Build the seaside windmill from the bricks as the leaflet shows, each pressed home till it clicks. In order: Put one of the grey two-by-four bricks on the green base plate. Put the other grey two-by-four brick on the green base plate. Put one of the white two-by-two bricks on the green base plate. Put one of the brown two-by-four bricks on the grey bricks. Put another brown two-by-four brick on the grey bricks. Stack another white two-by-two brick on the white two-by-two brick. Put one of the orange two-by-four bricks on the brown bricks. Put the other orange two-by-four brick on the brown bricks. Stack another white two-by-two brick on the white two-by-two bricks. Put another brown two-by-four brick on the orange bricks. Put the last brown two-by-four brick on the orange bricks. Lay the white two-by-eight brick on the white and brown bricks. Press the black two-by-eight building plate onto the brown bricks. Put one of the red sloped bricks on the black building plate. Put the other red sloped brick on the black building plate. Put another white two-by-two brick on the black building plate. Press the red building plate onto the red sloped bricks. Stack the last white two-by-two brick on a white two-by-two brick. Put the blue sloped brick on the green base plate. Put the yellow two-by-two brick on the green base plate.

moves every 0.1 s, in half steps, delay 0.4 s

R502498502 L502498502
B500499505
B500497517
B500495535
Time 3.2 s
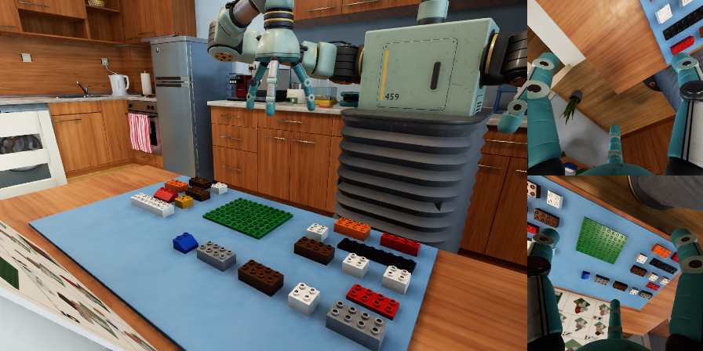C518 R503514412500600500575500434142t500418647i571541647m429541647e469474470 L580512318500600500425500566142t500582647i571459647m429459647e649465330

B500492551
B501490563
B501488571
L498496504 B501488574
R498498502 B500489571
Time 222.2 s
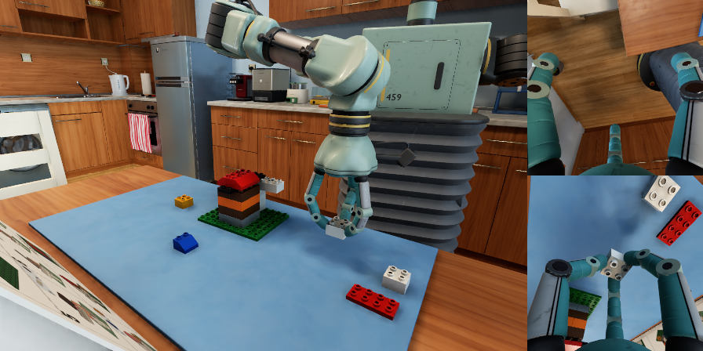C518 R525555363499600498440498420027t500481644i521509646m480510646e477475411 L629512324500600500405500532142t500582647i571459647m429459647e688465360

R427450603500496502500
R427452603498496502500
R427454603498496502500
R429462601
R431476597500496502500
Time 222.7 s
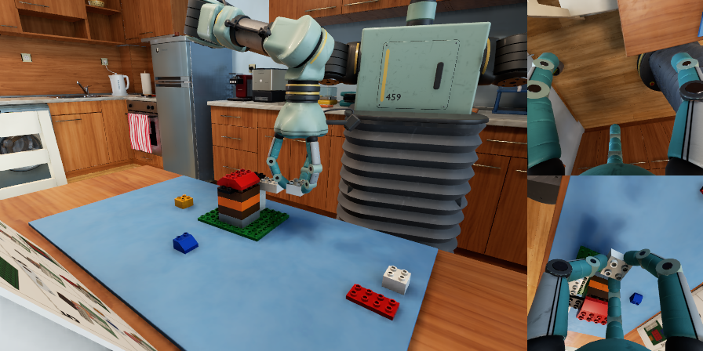C518 R510545384499600497443497418027t500481644i521509646m480510646e462469435 L629512324500600500405500532142t500582647i571459647m429459647e688465360

R443498579500496502500i466487479
R461520554500496502500
R482528528500496502500
R494522510
hold
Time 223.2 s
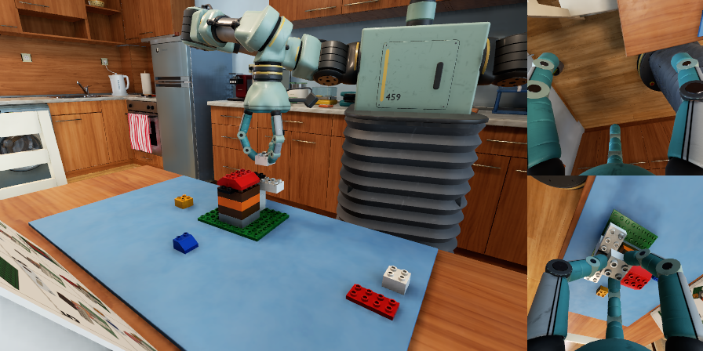C518 R494538404498600496445495416027t500481644i521509646m480510646e454470463 L629512324500600500405500532142t500582647i571459647m429459647e687465360

R502500502
hold
Rt500518490i466487478m533487478
hold
hold
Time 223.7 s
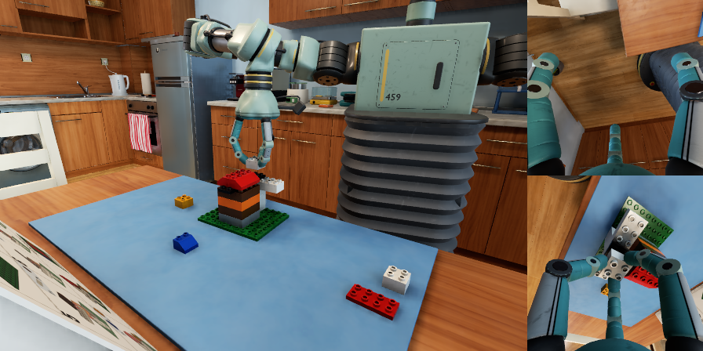C518 R492543407497600496447495415027t500481644i520510646m480510646e453473467 L628512323500600500405500532142t500582647i571459647m429459647e687465360

R502498500
hold
R504498500
hold
hold
hold
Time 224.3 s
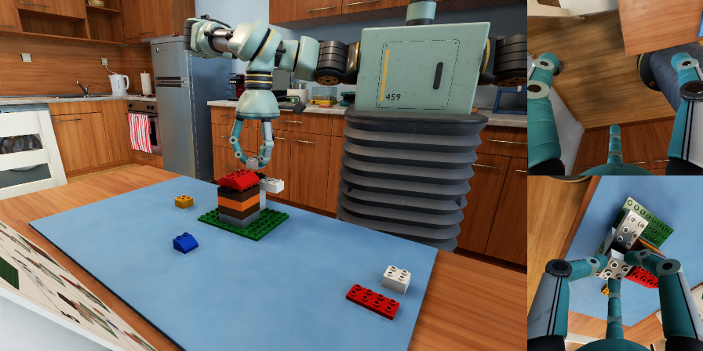C518 R492543407497600496447495415027t500481644i520510646m480510646e453473466 L628512324500600500405500532142t500582647i571459647m429459647e687465360

R500504500500502500500t500517491
R500512500500504502500
R500516500
R500514500
R500510500
R500506502
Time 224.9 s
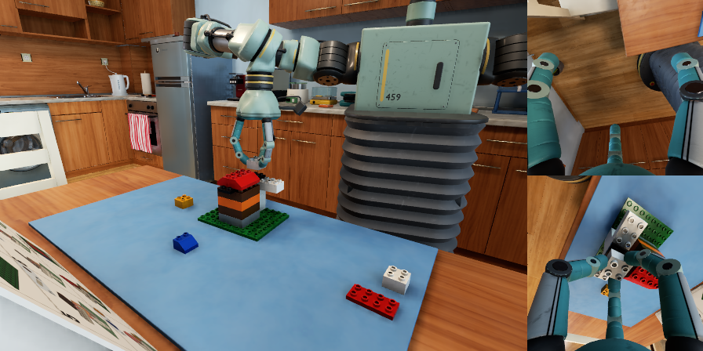C518 R492543407497600496447495416027t500481644i520510646m480510646e453473466 L629512324500600500405500532142t500582647i571459647m429459647e687465360

hold
R502500502
R502500502
R502502502
Rt500516492i465487477m534486477
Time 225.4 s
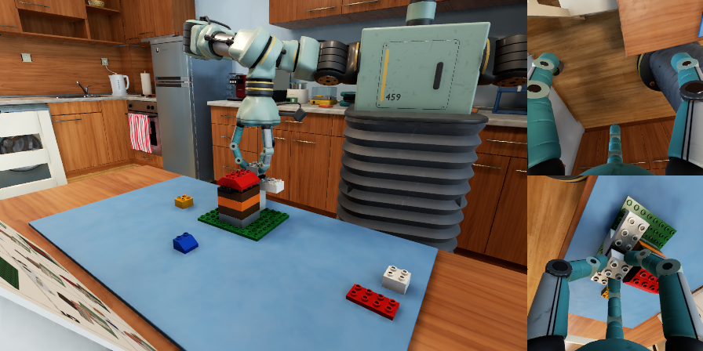C518 R492546407496600496446495416027t500481644i520510646m480510646e453474465 L628512324500600500405500532142t500582647i571459647m429459647e687465360

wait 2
R500502502
R500506502
R500510502
R502514502
R500516502
R500518502m534487478
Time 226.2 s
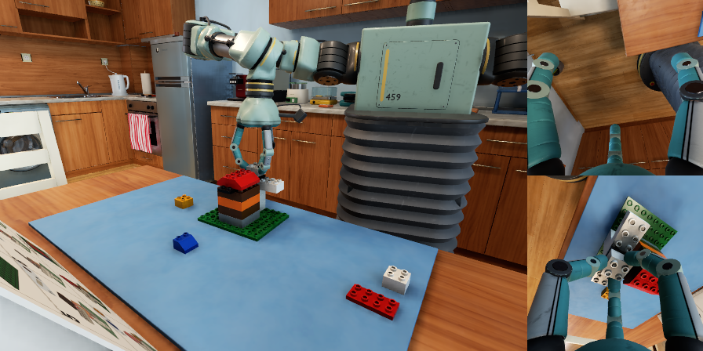C518 R492547407496600496446494416027t500481644i520510646m480510646e453475465 L629512324500600500405500532142t500582647i571459647m429459647e687465360

R500516502i466488479
hold
Rt500518490i469484479m531483479
hold
hold
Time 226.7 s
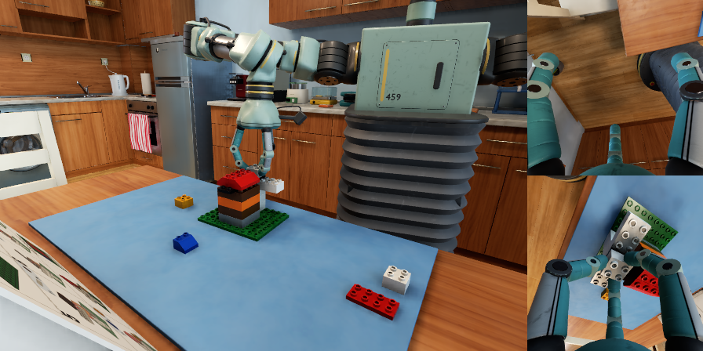C518 R492548407496600495446494416027t500482644i520510646m479510646e453475465 L629512324500600500405500532142t500582647i571459647m429459647e687465360

R500504502
R500496504t500514493i476488486m525488486
R500494504t500505498i491496497m509496497
Rt500499500i500501500m499500500
Rt500498500i501501500m498501500
Rt500497500i502501500m498501500
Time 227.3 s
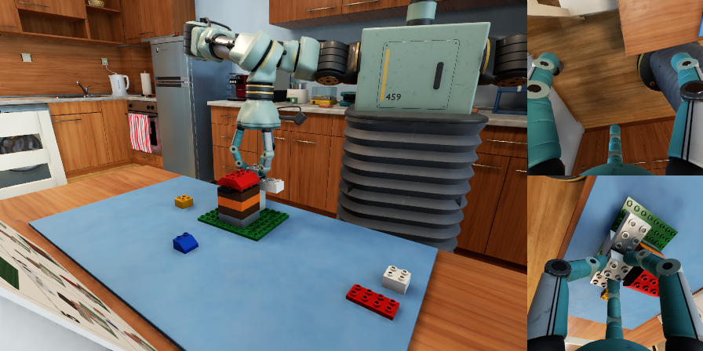C518 R492548407496600496446494416027t500481643i520509645m479510645e453475465 L629512324500600500405500532142t500582647i571459647m429459647e687465360

Rt500496500i502501500m497502500
Rt500494501i504504500m496504500
Rt500494502i504505500
Rt500494502i503504500
Rm499502501
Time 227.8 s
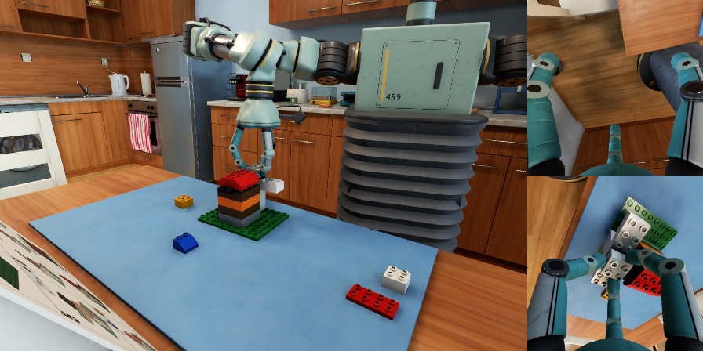C518 R492547407496600496446495416033t500478644i523511646m476511646e453475465 L629512324500600500405500532142t500582647i571459647m429459647e687465360

Rt500497501
hold
hold
R502486500
R502476500
R502466500
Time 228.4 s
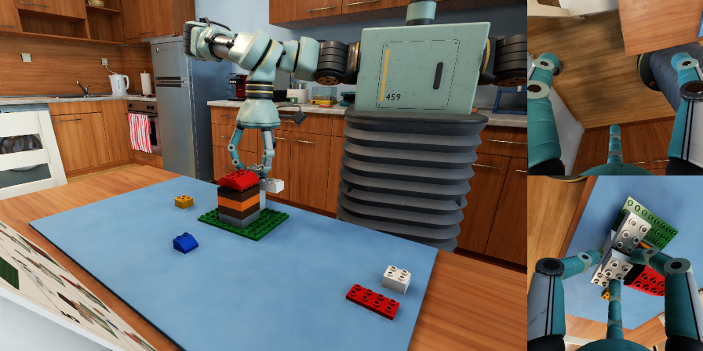C518 R492547407496600496446495416047t500469646i527515646m473516647e453475465 L628512324500600500405500532142t500582647i571459647m429459647e687465360

R502466502
R502476502
hold
hold
hold
hold
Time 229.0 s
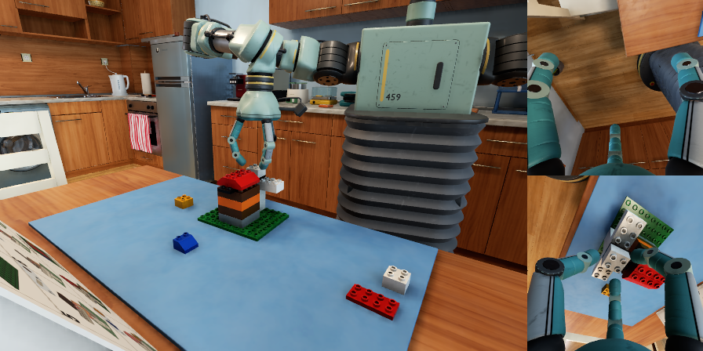C518 R492542407496600496446494416047t500469646i527515646m473516647e453473466 L629512324500600500405500532142t500582647i571459647m429459647e687465360

Rt500492503i506504503m494504502
Rt500480504i520512505m480512504
Rt500459502i535520502m467519502
Rt500460499i537522498m464521499
Rt500469496i527516495m473516495
Ri514508496m485509496
Rt500494498
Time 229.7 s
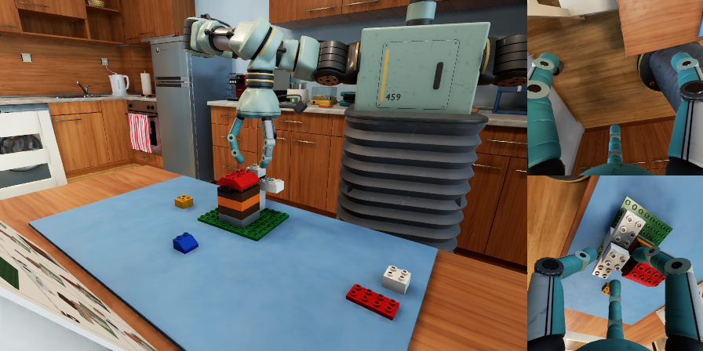C518 R492542407496600496446495416072t500456650i538522650m462522650e453473466 L628512324500600500405500532142t500582647i571459647m429459647e687465360

hold
hold
R500490502498516498500t500505500i496498500m503498500
R500482502498532498500t500513500i490494500m510494500e502490500
R500472502498544498500i490494500
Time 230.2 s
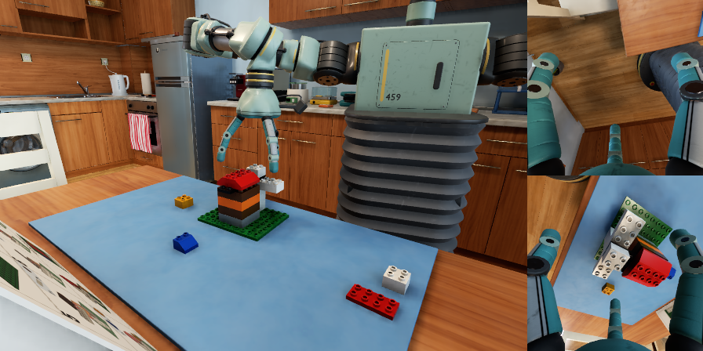C518 R492542407496600496446495416142t500419647i570540647m430541647e453473466 L628512324500600500405500532142t500582647i571459647m429459647e687465360

R502466500500548498500t500510500i491494500m509495500
R504462496500548498500t500506500i491495500m509495500
R508462488500550498500t500505500i490495500m509494500
R514464478498548498500t500505500i490495500m509495500
R520472466498548498500t500506500i490495500m509495500
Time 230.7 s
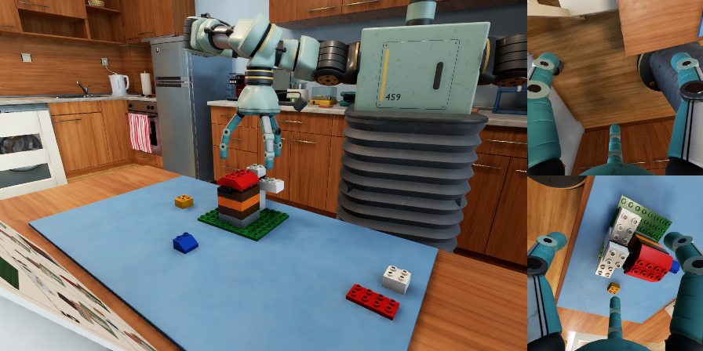C518 R492539407497600496432495427125t500430647i561535647m439536647e453472466 L628512324500600500405500532142t500582647i571459647m429459647e687465360

R526484458498548498500t500507500i490494500m509495500
R530496454500548498500t500508500i490494500m509494500
R530506452500548498500t500508500i490494497m509494500
R530512452498548498500t500508500i490494493m510494496
R530518452498548498500t500508500i490494489m510494492
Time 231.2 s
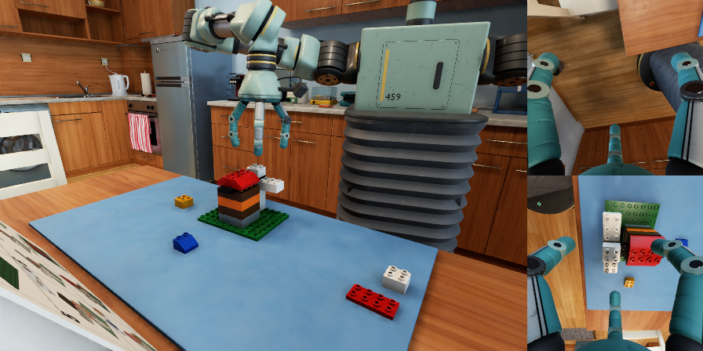C518 R494533403497600496411496455099t500439647i547528647m451529647e455468460 L628512324500600500405500532142t500582647i571459647m429459647e687465360

R528520454498548498500t500508499i495497493m510494488
R528522454498548498500t500511494i497498494m504498494
R528522456498548498500t500512490i497498495m504498494
R528522456498548498500t500512488m503499496
R528522456500548498500t500509495i496498498m505498497
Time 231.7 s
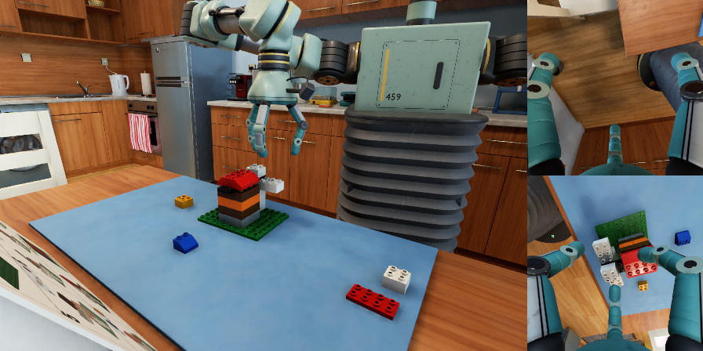C518 R501535393497600497401497488067t500451647i531518639m466519642e458468447 L629512324500600500405500532142t500582647i571459647m429459647e687465360

R526524456500548498500t500509500i489494495m512493494
R526524454498548498500t500498502i501500500m500500499e523512446
R526524456498548498500t500499496e525516446
R528522456498548498500i506503502
R528522456498548498500
